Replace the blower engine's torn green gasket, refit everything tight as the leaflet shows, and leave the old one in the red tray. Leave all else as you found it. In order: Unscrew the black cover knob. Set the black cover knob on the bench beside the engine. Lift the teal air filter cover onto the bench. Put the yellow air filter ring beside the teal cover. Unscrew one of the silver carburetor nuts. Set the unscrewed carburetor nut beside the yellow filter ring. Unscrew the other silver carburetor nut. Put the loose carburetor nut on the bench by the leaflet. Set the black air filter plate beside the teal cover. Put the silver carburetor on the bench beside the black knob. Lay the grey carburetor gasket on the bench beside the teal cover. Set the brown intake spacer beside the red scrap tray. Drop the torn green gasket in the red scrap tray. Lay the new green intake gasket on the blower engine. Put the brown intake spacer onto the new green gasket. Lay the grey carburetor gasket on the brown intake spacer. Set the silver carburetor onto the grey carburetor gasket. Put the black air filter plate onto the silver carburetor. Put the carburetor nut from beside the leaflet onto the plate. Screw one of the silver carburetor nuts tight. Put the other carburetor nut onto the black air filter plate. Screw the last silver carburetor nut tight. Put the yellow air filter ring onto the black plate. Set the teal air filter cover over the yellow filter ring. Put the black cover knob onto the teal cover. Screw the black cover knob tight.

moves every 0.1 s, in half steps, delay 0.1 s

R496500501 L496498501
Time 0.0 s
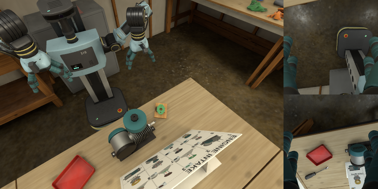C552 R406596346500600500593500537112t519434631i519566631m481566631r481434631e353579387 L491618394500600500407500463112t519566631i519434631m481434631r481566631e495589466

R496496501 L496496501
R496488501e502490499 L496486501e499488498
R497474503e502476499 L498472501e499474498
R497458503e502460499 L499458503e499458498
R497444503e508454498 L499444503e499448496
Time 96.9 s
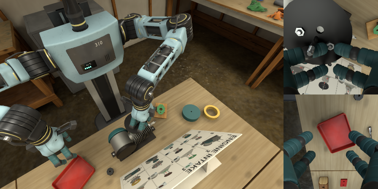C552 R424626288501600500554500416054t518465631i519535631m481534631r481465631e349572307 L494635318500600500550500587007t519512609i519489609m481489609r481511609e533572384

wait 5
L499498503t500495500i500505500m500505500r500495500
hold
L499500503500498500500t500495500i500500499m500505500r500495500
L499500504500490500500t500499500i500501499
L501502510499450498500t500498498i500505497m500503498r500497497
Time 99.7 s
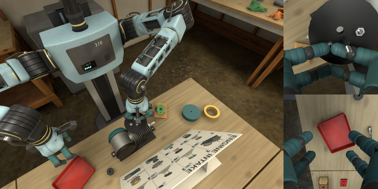C552 R423626288501600500554500416054t518465631i519535631m481534631r481465631e349572307 L489635324500600499400500493000t519508609i519491609m481495607r481505608e531562387

L512500505502574499500t500504500i500496500m500497500r500503500
L519500500500616500500e513524500
L521500493501642502500e513526500
L522500489500650500500i500501500m500498500r500503500e512528498
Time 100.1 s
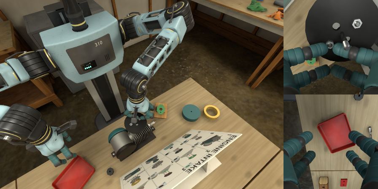C552 R424626288501600500554500416054t518465631i519535631m481534631r481465631e349572307 L490635325501600500403501524006t519511609i519488609m481492608r481508608e532564387

L519500486500652500500i500501500m500498501r500503501e508528493
L514498483500652500500m500498501e503526491
L508500481500652500500e498522486
L504500480500652500500e495524483
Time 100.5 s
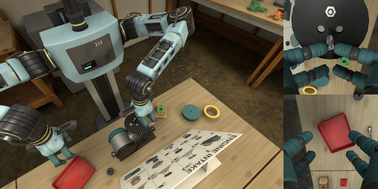C552 R424626288501600500554500416054t518465631i519535631m481534631r481465631e349572307 L493635322500600500454500589007t519511609i519488609m481490608r481511609e533568387

L500500479500652500500e495524483
L497500484500628500500e492520482
L497498490500582500500
hold
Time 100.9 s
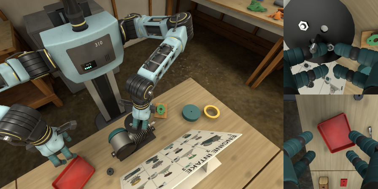C552 R424626288501600500554500416054t518465631i519535631m481534631r481465631e349572307 L494635319500600500535500594007t519512609i519488609m481489608r481511609e533572384

hold
hold
hold
Lt500495500i500505500m500504500r500495500
hold
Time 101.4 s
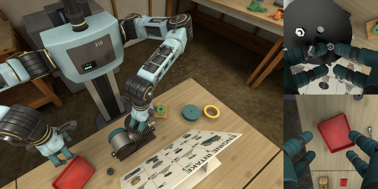C552 R424626288500600500554500416054t518465631i519535631m481534631r481465631e349572307 L493635318500600500550500587007t519511609i519488609m481489608r481511609e532572383

L501500502498498501500t500495500i500505500m500504501r500495500
L501500504498490501500t500501500i500500499m500504500r500496500
L504502511500450500500t500497498i500504497m500503498r500497498
L504502518500406500500t500496497i500506496m500504496r500496496e506488511
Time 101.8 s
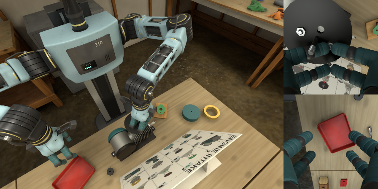C552 R424626288501600500554500416054t518465631i519535631m481534631r481465631e349572307 L493635318500600500549500587001t519508609i519491610m481493609r481507609e532572384

L503500524500370500500m500504496r500495496e507482517
L500500525500354500500i500507496m500505496r500495496e505478515
L494500527500350500500t500495497i500508495e502478512
L490500526500348500500m500506496r500494496e499478509
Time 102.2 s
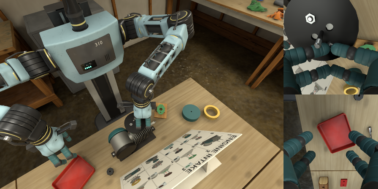C552 R424626288500600500554500416054t518465631i519535631m481534631r481465631e349572307 L494635320500600500490500599000t519508609i519491609m481494608r481506608e534570386

L486500523500348500500e494476506
L483500520500348500500t500494496i500510494m500507495r500493495e490476501
L480500515500348500500e484474497
L478500511500356500500i500511492m500507494r500492494e483476493
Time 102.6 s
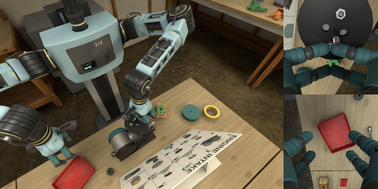C552 R423626288501600500554500416054t518465631i519535631m481534631r481465631e349572307 L492635324500600499418500557000t519507609i519491609m481494608r481505608e533566387

L484502509500396500500t500493495m500508494e486482494
L492502507500442500500
Lt500492494i500512491m500509493r500491493
Li500513490r500490492
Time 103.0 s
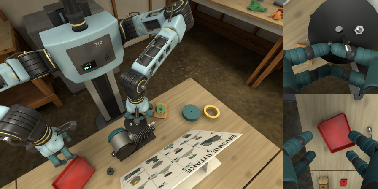C552 R423626288501600500554500416054t518465631i519535631m481534631r481465631e349572307 L489635324500600499400500496000t519507609i519491609m481494608r481505608e531562387

Lm500510492
Lt500491493i500514489r500490491
Lt500495497i500508495m500506496r500495496
Lt500500501i500499500m500499500r500501500
L504502507502528499500t500502500i500498500m500498500r500502500
L512502505502574499500t500504500i500496500m500496500r500503500
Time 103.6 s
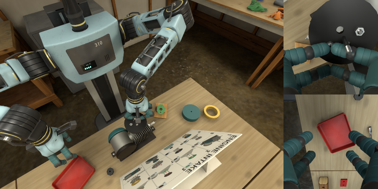C552 R423626288501600500554500416054t518465631i519535631m481534631r481465631e349572307 L489635324500600499400500493000t519508609i519491609m481494608r481506608e531562387

L518500498500616500500
L523500493501642502500e515528501
L522498489500650500500e510524499
L519500486500652500500i500501500m500499500r500502500e506524494
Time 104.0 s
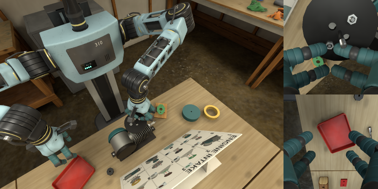C552 R424626288501600500554500416054t518465631i519535631m481534631r481465631e349572307 L491635324500600500410500543007t519511609i519487609m481490608r481508608e533566387

L514498483500652500500m500499501r500503501e503526491
L508500481500652500500m500499501e500526485
L504500480500652500500m500499501e495522483
L500500479500652500500e491522480
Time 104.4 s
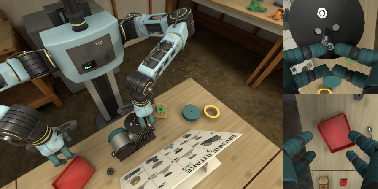C552 R424626288501600500554500416054t518465631i519535631m481534631r481465631e349572307 L494635321500600500474500597007t519511609i519488609m481490609r481511609e534569386

L497500484500628500500e493518483
L497498490500582500500
hold
hold
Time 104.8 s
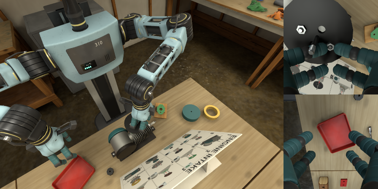C552 R424626288501600500554500416054t518465631i519535631m481534631r481465631e349572307 L493635318500600500546500589007t519511609i519488609m481489609r481511609e532572384

hold
hold
Lt500495500i500505500m500505500r500495500
L501500502498498501500
Lt500495500i500505500m500505500r500495500
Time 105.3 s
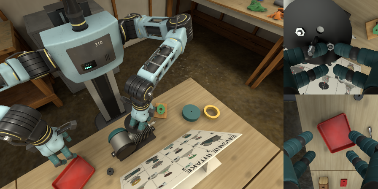C552 R424626288500600500554500416054t518465631i519535631m481534631r481465631e349572307 L493635318500600500550500587006t519511609i519489609m481490609r481511609e532572383

L501500504498490501500t500500499i500501499m500500499r500500499
L503502510499452498500t500498498i500504497m500503497r500497497
L504502518500406500500t500496497i500506496m500505496r500495496
L503500524500370500500e505480515
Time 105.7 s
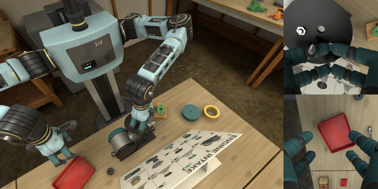C552 R424626288501600500554500416054t518465631i519535631m481534631r481465631e349572307 L494635318500600500543500590001t519508609i519491609m481493608r481507609e533572384

L500500527500354500500t500495497i500507496m500505497r500495497
L494500527500348500500i500508495m500505497r500494497
L490500526500348500500m500506496r500494496
L486500523500348500500e495478506
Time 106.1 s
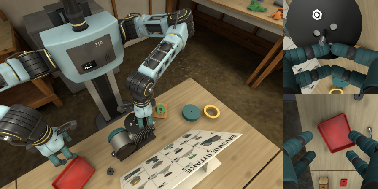C552 R424626288501600500554500416054t518465631i519535631m481534631r481465631e349572307 L494635321500600500469500595000t519508609i519491609m481494608r481506608e534569386

L483500520500348500500t500494496i500510493m500507495r500493495e490474501
L480500515500348500500e485470499
L478500511500356500500t500493495i500511492m500508494r500492494e482472495
L483500507500396500500
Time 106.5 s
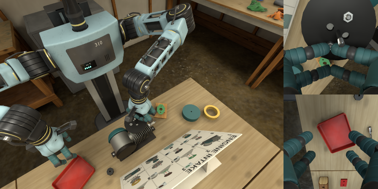C552 R423626288501600500554500416054t518465631i519535631m481534631r481465631e349572307 L491635324500600499408501538000t519508609i519491609m481494608r481506608e533565387

L492500507500442500500i500512491m500509493r500491493
Lt500492494
Li500513490m500510492r500490492
hold
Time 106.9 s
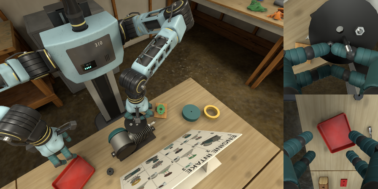C552 R424626288501600500554500416054t518465631i519535631m481534631r481465631e349572307 L489635324500600499400500493000t519508609i519491609m481495608r481505608e531562387

Lt500491493i500514489m500511491r500489491
Lt500495497i500507495m500506496r500494496
Lt500500499i500499500m500499500r500501500
L506500505500528500500t500502500i500498500m500498500r500502500
L512500505500574500500t500504500i500496500m500497500r500503500
L518500498500616500500e513522502
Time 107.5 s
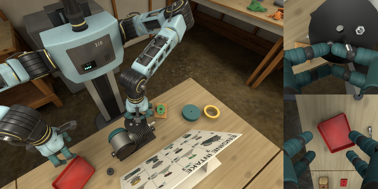C552 R423626288501600500554500416054t518465631i519535631m481534631r481465631e349572307 L489635325500600499400500496001t519508608i519491609m481493608r481507608e531563387

L521500493500640500500i500499500m500497500r500503500e513526500
L522500489500648500500e510526497
L519500486500652500500m500497501r500502501e508530493
L515498482500652500500r500502501e503526489
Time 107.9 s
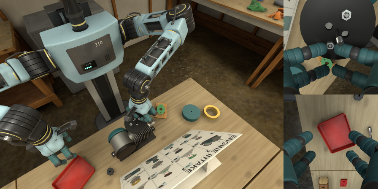C552 R424626288501600500554500416054t518465631i519535631m481534631r481465631e349572307 L492635324500600499421500561007t519512609i519488609m481490608r481510608e533566387

L508500481500654500500e500526485
L504500480499652498500e495522483
L500500479499654498500e491522480
L496500482500626500500e493518483
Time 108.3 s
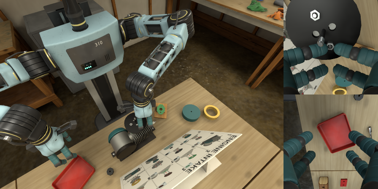C552 R424626288501600500554500416054t518465631i519535631m481534631r481465631e349572307 L494635320500600500495500600007t519512609i519489609m481489609r481511609e533570386

L497498490500582500500
hold
hold
hold
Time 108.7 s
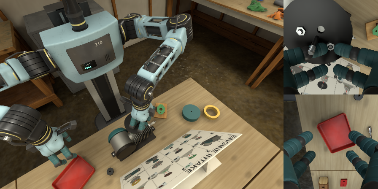C552 R424626288501600500554500416054t518465631i519535631m481534631r481465631e349572307 L493635318500600500549500587007t519512609i519488609m481489609r481511609e533573384

hold
Lt500495500i500505500m500505500r500495500
L501498504498492501500
L502498508498458501500t500495500i500505500m500505500r500495500
L505500515500420500500t500500499i500501500m500501500r500499500
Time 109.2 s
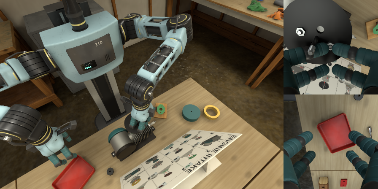C552 R424626288501600500554500416054t518465631i519535631m481534631r481465631e349572307 L493635318500600500549500587002t519508609i519490609m481491609r481509609e533573384

L504502520500392500500t500498498i500504497m500503497r500496497e504486511
L501502523500378500500t500496497i500506496m500505496r500495496e504482513
L499500523500374500500i500507496m500506496r500494496e502480512
L495500523500372500500t500495497r500495496e501482510
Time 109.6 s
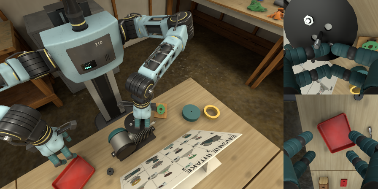C552 R424626288501600500554500416054t518465631i519535631m481534631r481465631e349572307 L494635320500600499500501600000t519508609i519491609m481493608r481506608e533571385

L492500521500372500500i500508495m500506496r500494496e499482509
L490500520500374500500t500494496i500509494r500494495e495480506
L486500517500374500500e492480502
L484500516501374502500i500510493m500507495r500493495e492480501
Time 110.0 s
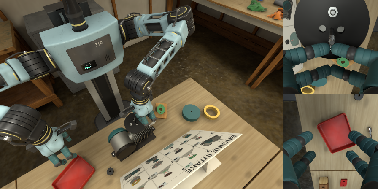C552 R423626288501600500554500416054t518465631i519535631m481534631r481465631e349572307 L493635323500600499434501575000t519508609i519491609m481494608r481506608e533567387

L483500512501372502500e489478497
L482500510500378500500t500493495i500511492m500508494r500492494
L486500509500412500500
Lt500492494i500512491m500509493r500491493
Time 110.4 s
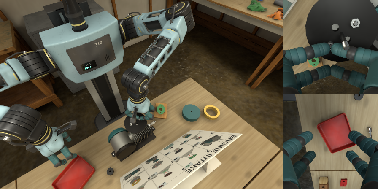C552 R424626288500600500554500416054t518465631i519535631m481534631r481465631e349572307 L490634324500600499401500514000t519508609i519491609m481495608r481506608e532564387

hold
L500500506t500491494i500513490m500510492r500490492
hold
Lt500491493i500514489m500511491r500489491
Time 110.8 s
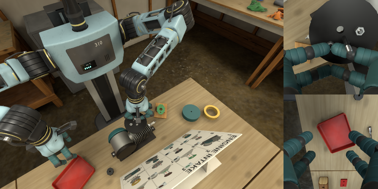C552 R424626288501600500554500416054t518465631i519535631m481534631r481465631e349572307 L489634324500600499400500493000t519508609i519491609m481495608r481505608e531563387

Lt500495497i500508495m500506496r500494496
Lt500500499i500500499m500499500r500501500
L504500505500528500500t500502500i500498500m500498500r500502500
L512500505500572500500t500504500i500496500m500497500r500503500
L518500498500616500500e513524502
L523500493500640500500t500502500i500498500m500497500r500503500e513526500
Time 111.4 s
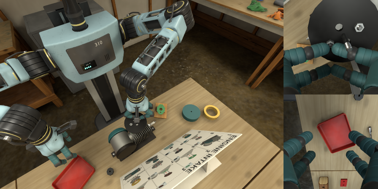C552 R424626288501600500554500416054t518465631i519535631m481534631r481465631e349572307 L489634325500600499400500506003t519509609i519490609m481493608r481508608e532564387

L522500489500650500500m500497500e510526497
L519500486500652500500m500497501e506526494
L514500483500652500500r500502501e503526491
L508498481500652500500e498524486
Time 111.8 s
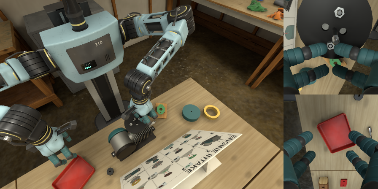C552 R424626288501600500554500416054t518465631i519535631m481534631r481465631e349572307 L493635323500600500436500576007t519511609i519488609m481490608r481510608e534568387

L504500480500652500500e495524483
L500498479498654501500e492520482
L497500484498628501500
L497498490497582499500
